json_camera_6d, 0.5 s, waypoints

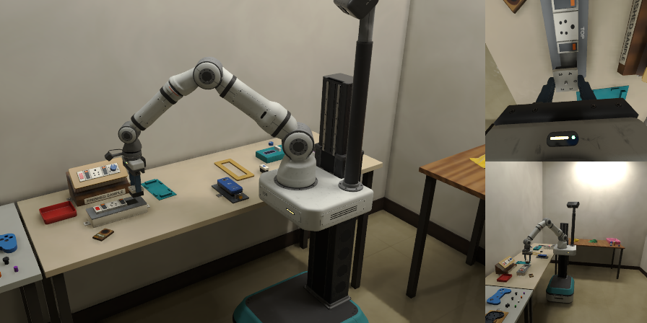R -413 96 1816, 1 91 41, -54 -34 77, 45. Base. Camera 1697, -1 -91 -41
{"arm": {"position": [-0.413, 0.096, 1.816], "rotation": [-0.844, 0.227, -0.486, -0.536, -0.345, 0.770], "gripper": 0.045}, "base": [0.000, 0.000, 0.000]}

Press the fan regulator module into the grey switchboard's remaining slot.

{"arm": {"position": [-0.435, 0.109, 1.817], "rotation": [-0.844, 0.221, -0.489, -0.536, -0.347, 0.769], "gripper": 0.034}, "base": [0.000, 0.000, 0.000]}
